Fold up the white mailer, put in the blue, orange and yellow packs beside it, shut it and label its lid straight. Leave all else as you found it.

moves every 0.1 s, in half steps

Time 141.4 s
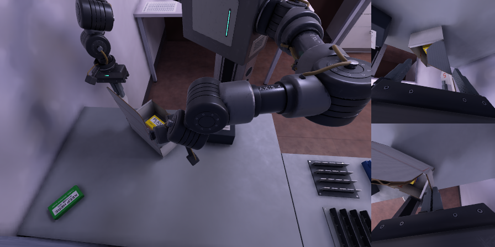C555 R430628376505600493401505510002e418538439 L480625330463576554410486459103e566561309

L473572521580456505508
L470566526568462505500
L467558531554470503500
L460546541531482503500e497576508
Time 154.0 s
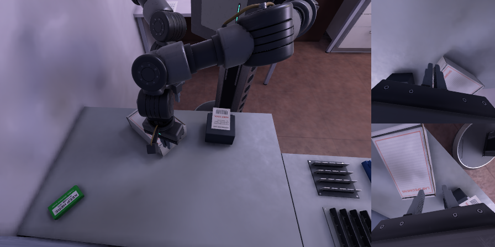C555 R484636369500599489561509579044e452544426 L480633321500600500408500540005e538549338

R606510530452462501500e482500510
R609510532453462499500e501504498
R612510532453462499500
R610510531453462499500
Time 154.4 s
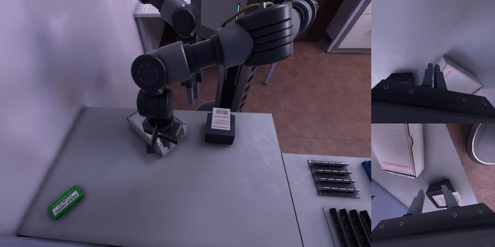C555 R505639376507590458539537584044e451545426 L480633321500600500409500540005e538549338

R610508531452462501500
R609510532451460500500
R608512531452462501490e550558461
R583532521465472499500e533586466
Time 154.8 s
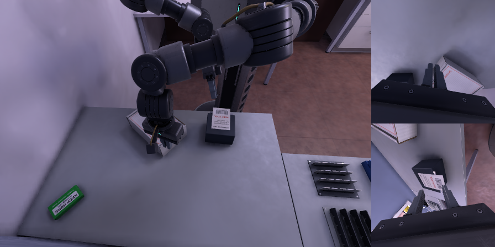C555 R527641382521572434517563575043e460554418 L479633321500600500409500540005e538549338

R551548508478484501500e503614480
R522540502e486596496
R504518500e491546499
Re497506501
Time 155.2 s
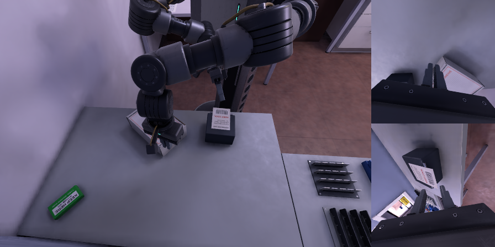C555 R534648383526566429512570570034e461571416 L479634321500600500409500540005e538549338

hold
hold
hold
hold
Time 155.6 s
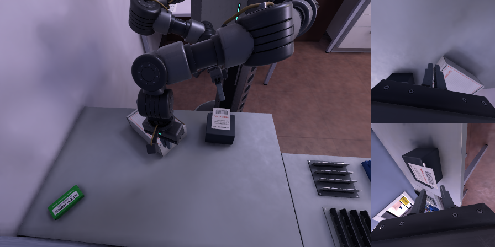C555 R534648383526566429512570570034e461571416 L480633321500600500408500540005e538549338

hold
hold
R499522478500496500500
R497542456e449576522
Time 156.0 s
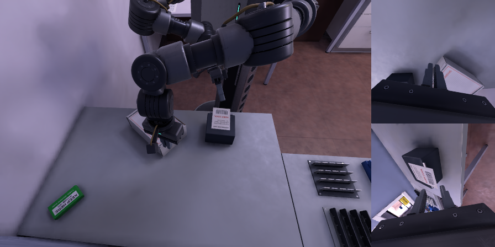C555 R535649382526566430511570570034e459573416 L480633321500600500409500540005e538549338

R491548450e456572522
R492532460498498499500e477540514
R497512475e484518507
R500498486500498500495e493502503
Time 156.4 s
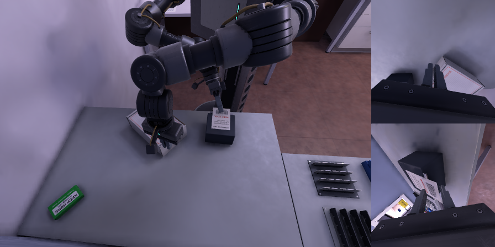C555 R533656374527566430510570570034e453583420 L479634321500600500409500540005e538550338

R500486493500500500500e500490500
R499486497500500500483e501488498
R499486497e504484498
R500490493498500499494
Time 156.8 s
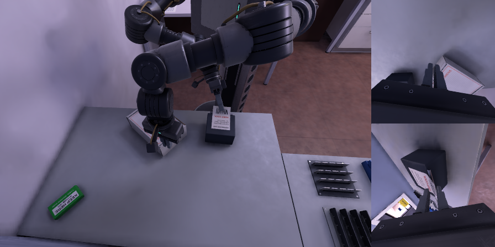C555 R533653374528566430510570570017e453580419 L480633321500600500409500540005e538549338

R500494496500500500500
R498494499
hold
hold
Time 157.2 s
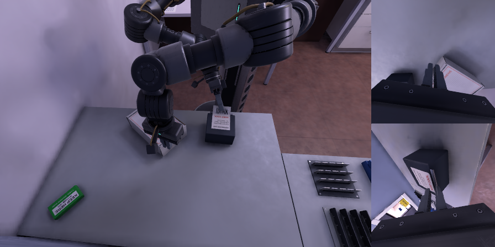C555 R533652373528566430510570570012e453579419 L479633321500600500409500540005e538549338

R500500500500500500488
R500500500
hold
hold
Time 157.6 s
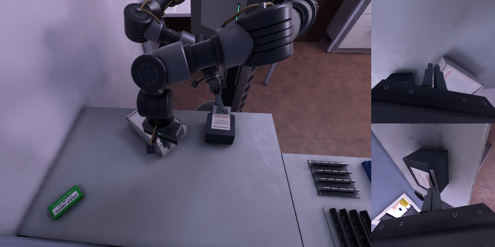C555 R533652373528566430510570570000e453579419 L479633321500600500409500540005e538549338

R500498500
R500484500
R500468500
R500446500
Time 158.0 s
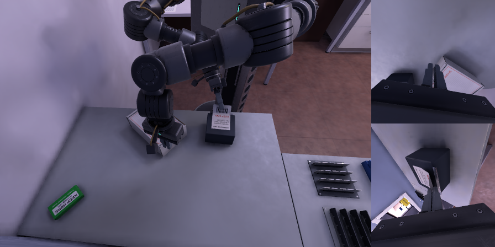C555 R533649373528566430510570570000e453576419 L479634321500600500409500540005e538549338

R500430500
R497422501e512418500
R489426498498498499500e492426514
R460448492496486500500e424486547
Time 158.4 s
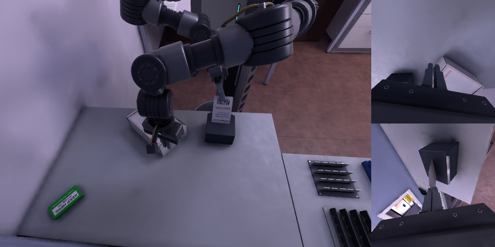C555 R532635373528566430510571570000e454562420 L480633321500600500409500540005e538549338

R426472487492470497500e360546585
R399494484490462496500e343578612
R392502485489460495500e366574617
R397504483487460494500e398556608 Le499498502
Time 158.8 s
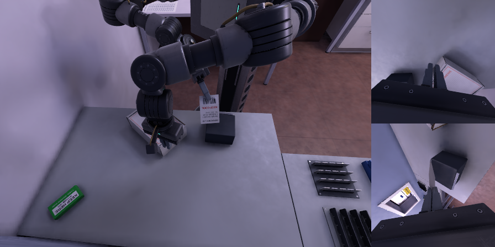C555 R515631370545561435495574567000e427572438 L479634321500600500409500540005e538549338

R400502483487460494500
R402504484489462495500
R396506485490462496500
R395506487489460495500
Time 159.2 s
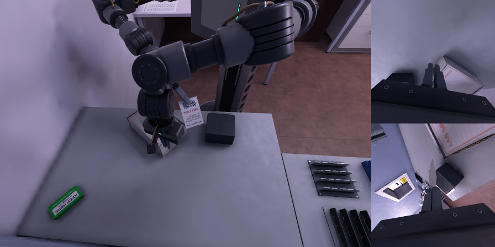C555 R495632366563555445481580558000e415578454 L480633321500600500408500540005e538549338

R395506487489460495500
R401506488490462496500
R401504486490462496500
R398504486490460496500
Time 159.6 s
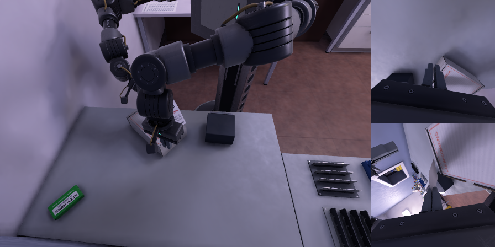C555 R474633364577549460469584545000e415578456 L479633321500600500409500540005e538549338

R401504488490462496500
R436502493494476499500
R478500498
R502498501500498500500
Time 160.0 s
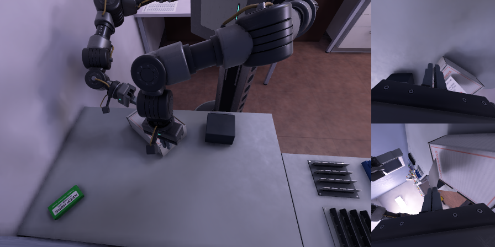C555 R460634362584546472464586535000e420578448 L479634321500600500409500540005e538549338

R503498502
hold
hold
R500516504 L496516540500488500500
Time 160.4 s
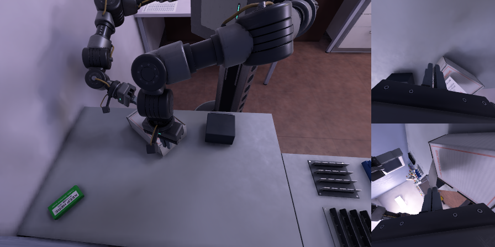C555 R460634362584546472464587535000e420578448 L479634321500600500409500540005e538549338

R495532511 L493528580500476500495e498506499
R488544519 L491536605500470500500e491508504
R479544522 L488536603500470500500
R477548521 L479540595500476500500
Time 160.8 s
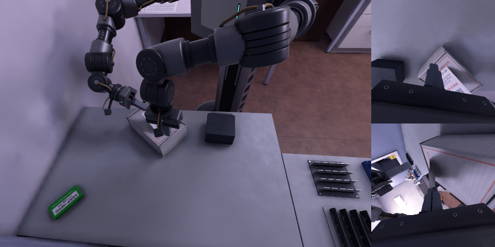C555 R458641365584546472464587534000e419582449 L478640339500600499403500523000e536551338

R481548516 L468544579500482500500
R489534510 L464546558
L465546542
R500502500 L474542526502500501500
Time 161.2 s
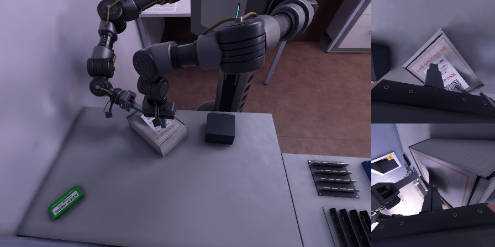C555 R455648367584546472464587535000e419586450 L471649352500600499401500515000e528558343

L485536517
L494524506
R500500500500500500514 L499516502
L500510500
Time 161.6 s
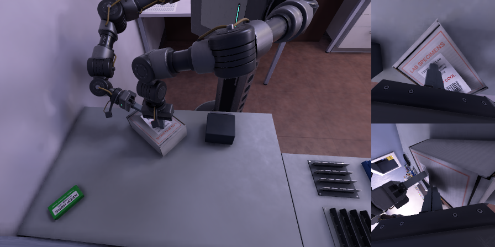C555 R455648367584546472464587534004e419586450 L469654354500600500401500515000e525562344

R500500500
hold
R496498500
R483492504
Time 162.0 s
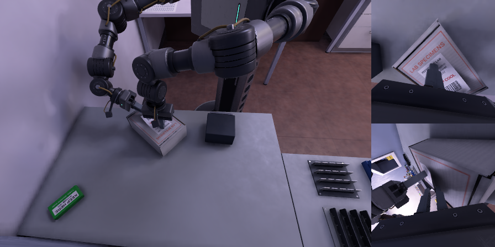C555 R455648368584546472464587534014e419586450 L469654354499600499401499515000e525562344

R469484509
R447472517
R431462521500500500505 L500508500
R420450523 L496500502
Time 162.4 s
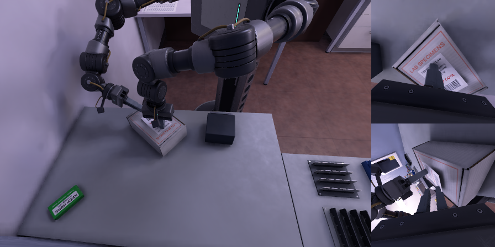C555 R446642371584546472464587534014e417582452 L469654354499600499401499515000e525562344

R420442526500500500519 L490492508
R431440523 L473490525
R442444521500500500519 L461492540
R452448517 L467506534
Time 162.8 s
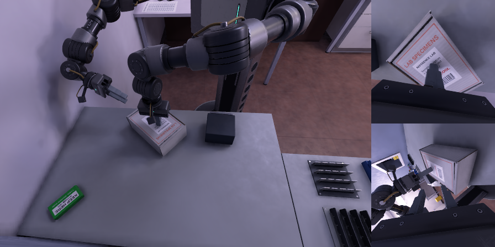C555 R432631375584546472464587534047e415575455 L464653358500600500401500515000e521562348

R457454516 L482516517
R474472508 L496516502
L499508502
L498500503
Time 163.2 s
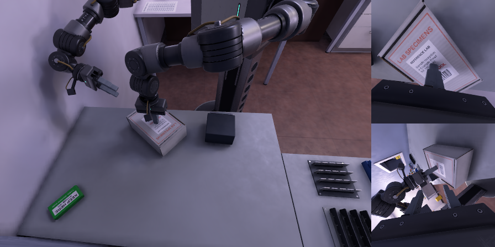C555 R426625377584547472464587534050e415572456 L462654360499600500401499515000e519563351

R498502499 L491492511
L473490528
L461494540
L468506532
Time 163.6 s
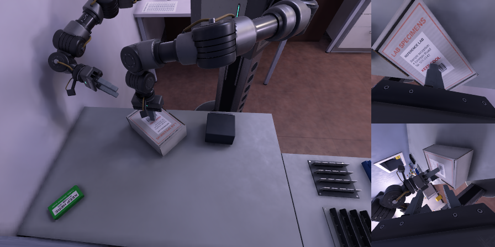C555 R426625377584546472464587534050e415572456 L457653365500600500401500515000e515563356

L483516516
L496516502
L500506500
L501484498
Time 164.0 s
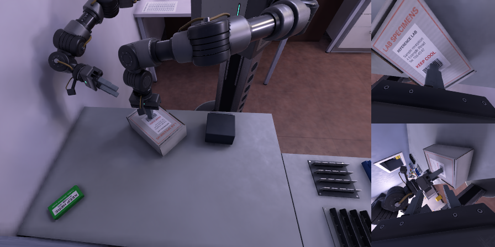C555 R426625377584546472464587534050e415572456 L455654367499600500401499515000e513564358

L506458494500500500517
L525430475e528440477
L547416458500500500533e548418464
L560412445e561416458
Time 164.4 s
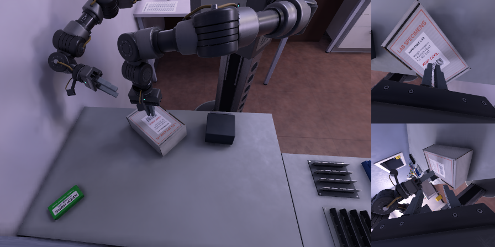C555 R426625377584546472464587534050e415572456 L459642363499600499401499515015e518554354

L562412442501500498535
R500500500 L560416441501500498500
L554420447e567428476
L537448467e544446490
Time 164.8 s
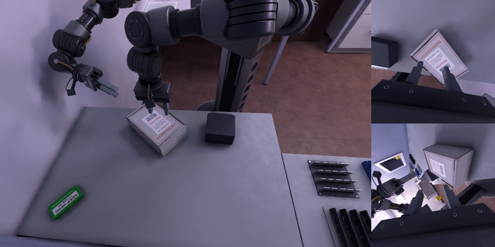C555 R426625377584546472464587534050e414572456 L471625351499600500401499515050e532540346

L517478487
hold
hold
hold
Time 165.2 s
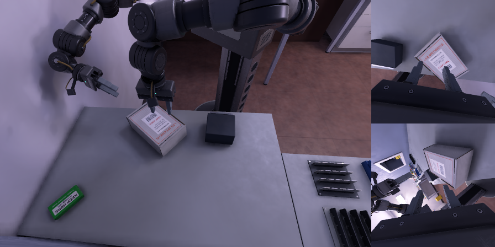C555 R426625377584546472464587534050e415572456 L473623350500600500401500515050e534536346

hold
hold
R502498501 L504498500
hold
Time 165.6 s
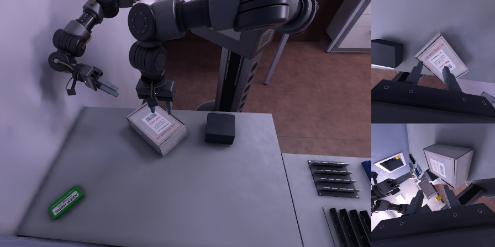C555 R426625377584546472464587534050e414572456 L474623350500600500401500515050e534536346

L503498499
hold
hold
hold
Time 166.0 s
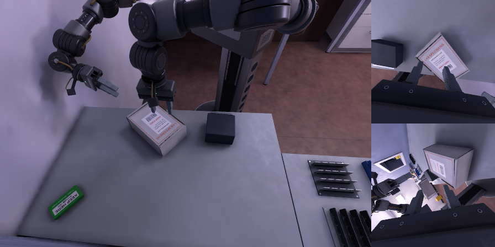C555 R426625377584546472464587534050e414572456 L474622350500600500401500515050e534536346

hold
hold
hold
hold
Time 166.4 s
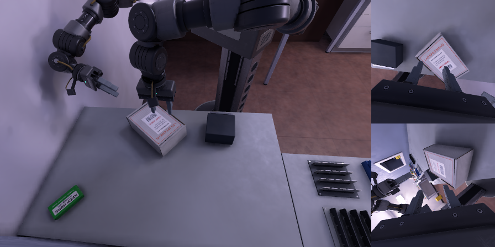C555 R426625377584546472464587534050e414572456 L474622350500600500401500515050e534536346

hold
hold
hold
hold
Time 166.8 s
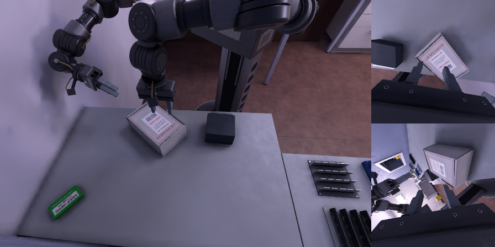C555 R426625377584546472464587534050e414572456 L474622350500600500401500515050e534536346

done
